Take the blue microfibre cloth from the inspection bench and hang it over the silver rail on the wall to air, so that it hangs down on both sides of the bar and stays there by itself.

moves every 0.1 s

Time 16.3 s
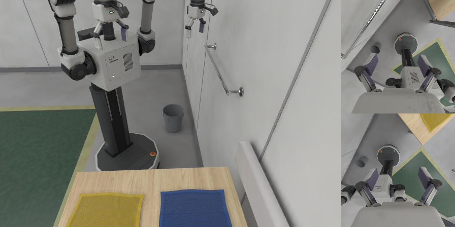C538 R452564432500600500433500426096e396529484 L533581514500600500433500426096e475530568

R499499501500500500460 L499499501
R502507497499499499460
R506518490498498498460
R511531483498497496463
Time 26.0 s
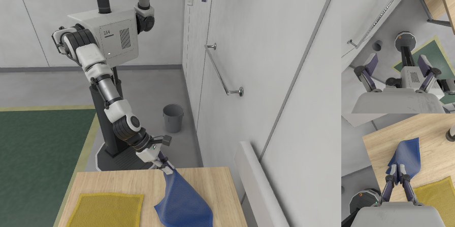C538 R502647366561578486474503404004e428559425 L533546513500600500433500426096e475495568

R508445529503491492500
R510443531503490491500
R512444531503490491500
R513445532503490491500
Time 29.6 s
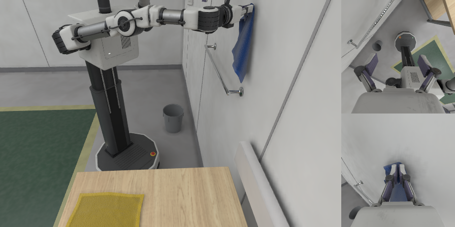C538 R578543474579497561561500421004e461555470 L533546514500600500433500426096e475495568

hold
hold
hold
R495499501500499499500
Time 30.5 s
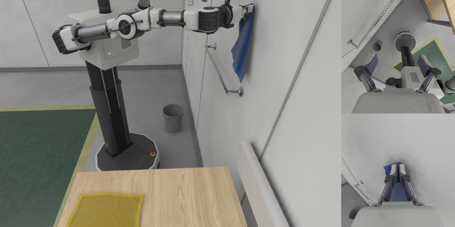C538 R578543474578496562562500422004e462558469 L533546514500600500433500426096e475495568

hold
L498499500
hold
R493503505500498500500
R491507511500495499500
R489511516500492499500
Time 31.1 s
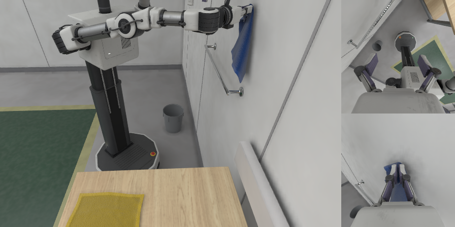C538 R577544476577496564564500423004e462557470 L533546514500600500433500426096e475495568

R488514518501490499500
R488517517501490499500
R489518516500490499500
R489518514500492499500e506522497
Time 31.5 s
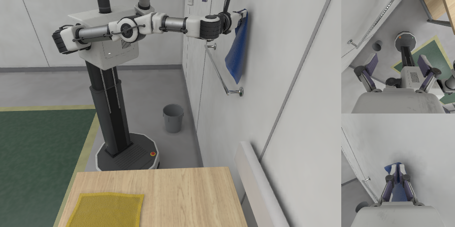C538 R575550482568495573573500432004e464563470 L533546514500600500433500426096e475495568

R490517512500493499500
R491511508500495500500
R492505505500497500500e501510499
Re500503499
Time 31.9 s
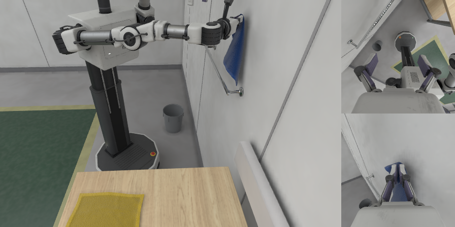C538 R574555485563495577577500437004e465569470 L533546514500600500433500426096e475495568

hold
hold
hold
hold
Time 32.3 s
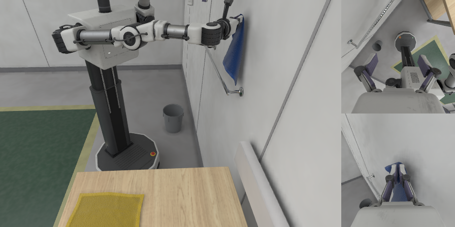C538 R573555485563495577578500437004e465568470 L533546514500600500433500426096e475494568

hold
hold
hold
hold
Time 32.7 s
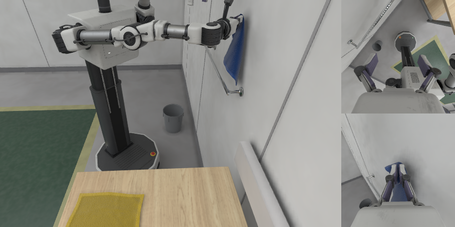C538 R573555485563495577578500437004e465568470 L533546514500600500433500426096e475494568

hold
hold
hold
hold
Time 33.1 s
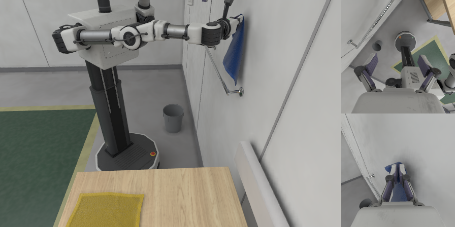C538 R573555485563495577578500437004e465568470 L533546514500600500433500426096e475494568

hold
R496509500498501501500
R497519498497503503500
R500526495497505504500
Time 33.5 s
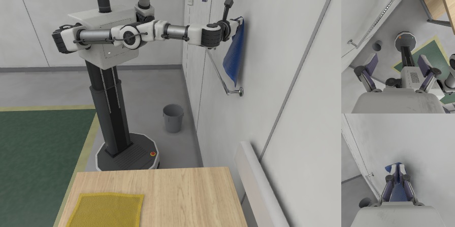C538 R574559484564497577577500436004e465566470 L533546514500600500433500426096e475494568

R502527493497506504500
R504529492497505503500
R504531492497505503500
R502534494497504503500
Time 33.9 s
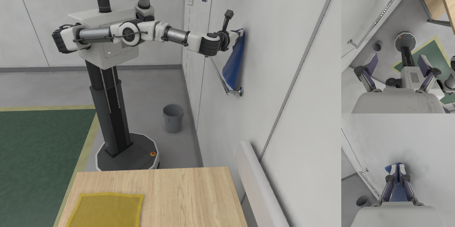C538 R577570481569503572572501430004e465565470 L533546514500600500433500426096e475494568

R500537497496502503500
R497539499495500503500
R496540500495500504500
R495540500496500504500
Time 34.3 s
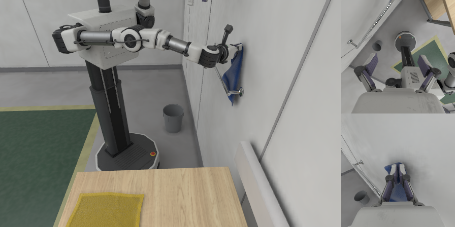C538 R578585480570510570571500429004e465571470 L533546514500600500433500426096e475494568

R493540501496499504500
R485535501496497504500
R475529502496495505500
R464517503497492505500
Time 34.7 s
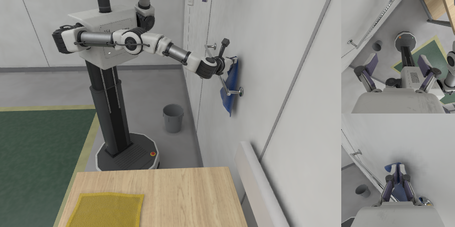C538 R574600480567517572573500431004e465571469 L533547514500600500433500426096e475494568

R457509505499491504500
R454505505499490504500
R455507505499490504500
R459512505498491504500
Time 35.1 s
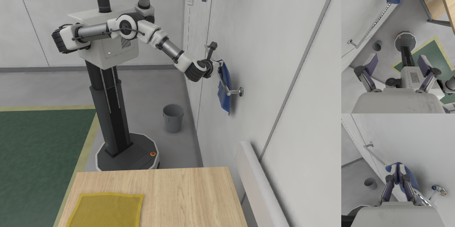C538 R558604481559522578580503439004e462557470 L533546514500600500433500426096e475494568

R462517504498492504500
R465523503496494504500
R468528503495495504500
R474532503494497504500
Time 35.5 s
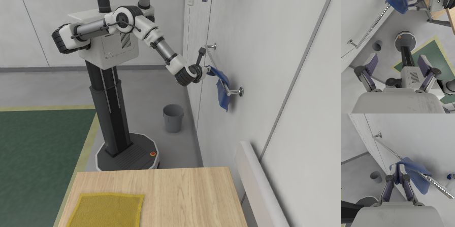C538 R545613482552528581583505445004e461552471 L533546514500600500433500426096e475494568

R480534502494498504500
R488536501494499503500
R495536500494500503500
R502535500494502503500
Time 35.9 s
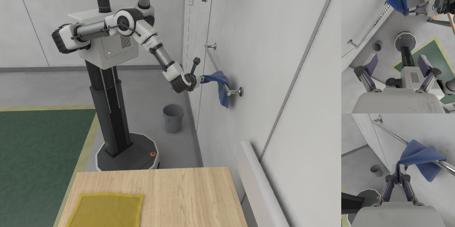C538 R540627482549536579584504446004e462555470 L533546514500600500433500426096e475494568

R508533500494502502500
R512531501495503501500
R513529501495503501500
R513526500495504501500
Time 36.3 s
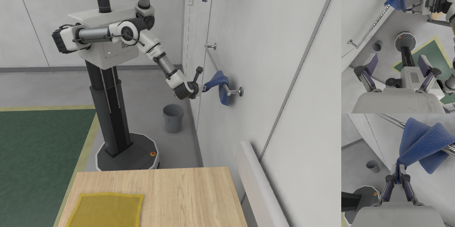C538 R545640482551542575582502443004e464564469 L533546514500600500433500426096e475494568

R512523500496503501500
R507514500
R502505500499501500500
hold
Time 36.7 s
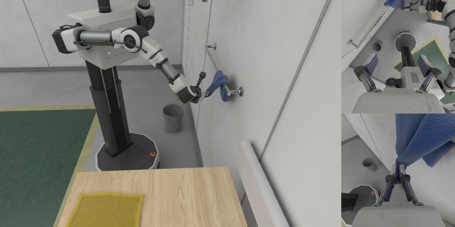C538 R549646482552545572581501441004e465570469 L533546514500600500433500426096e475494568

hold
hold
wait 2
R497499500
hold
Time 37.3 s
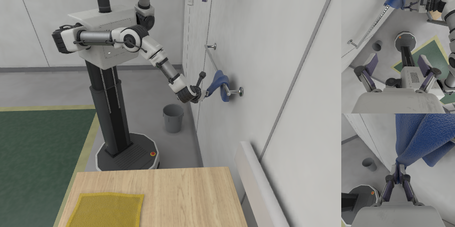C538 R548646482552546572581501441004e465570469 L533546514500600500433500426096e475494568

R497499500
hold
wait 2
R498499500500500500540
R498499500500500500540
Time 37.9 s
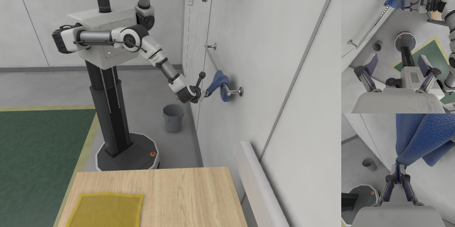C538 R548646482552546572581501441007e465570469 L533546514500600500433500426096e475494568

R498499500500500500540
R498499501500500500529
hold
hold
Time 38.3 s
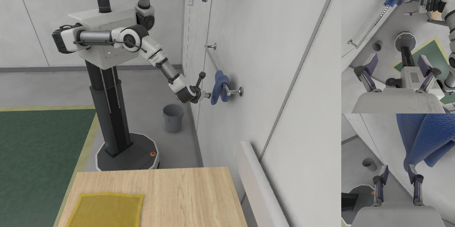C538 R548646482552546572581501441050e465570469 L533546514500600500433500426096e475494568

hold
hold
R498498500
R492494494
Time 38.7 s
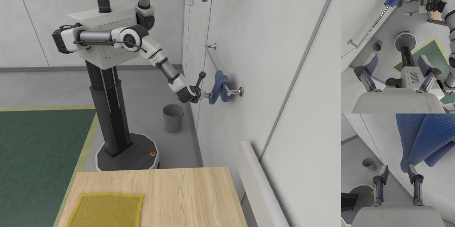C538 R548646482552546572581501441050e465570469 L533546514500600500433500426096e475494568

R484488487
R477482481
R474478479
R471474478
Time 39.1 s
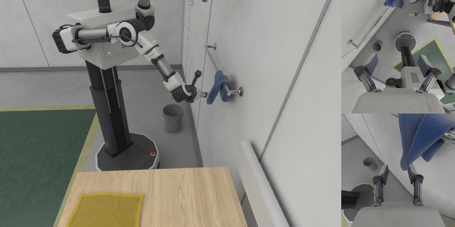C538 R541641476553546572580501440050e462562466 L533546514500600500433500426096e475494568

R469471479
R469470481
R470469483
R474472486
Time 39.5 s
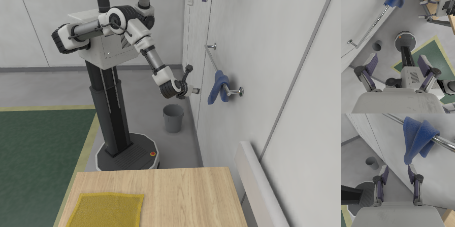C538 R530630468553546572580501440050e456549462 L533546514500600500433500426096e475494568

R479478489
R487487493
R494494497
R498498500
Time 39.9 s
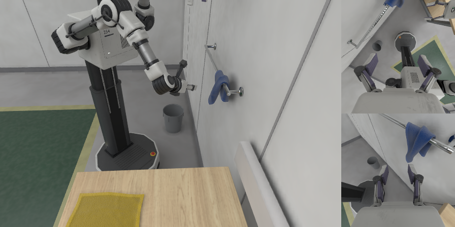C538 R524624464553546572580501440050e452543460 L533546514500600500433500426096e475494568

hold
hold
hold
hold
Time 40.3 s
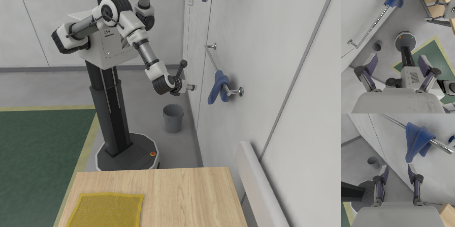C538 R525624464552546572581501441050e452543460 L533546514500600500433500426096e475494568

hold
hold
hold
hold
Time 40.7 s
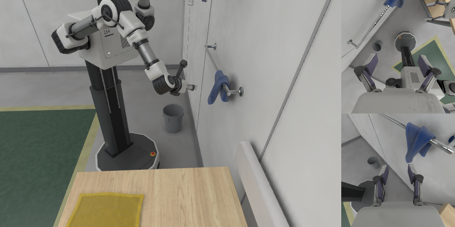C538 R525624464552546572581501441050e452543460 L533546514500600500433500426096e475494568

hold
hold
hold
hold
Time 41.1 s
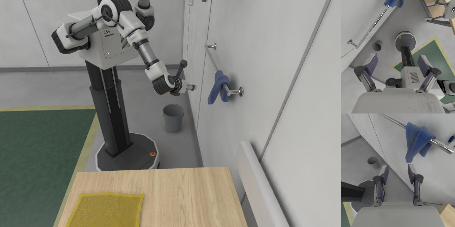C538 R525624464552546572581501441050e452543460 L533546514500600500433500426096e475494568

done
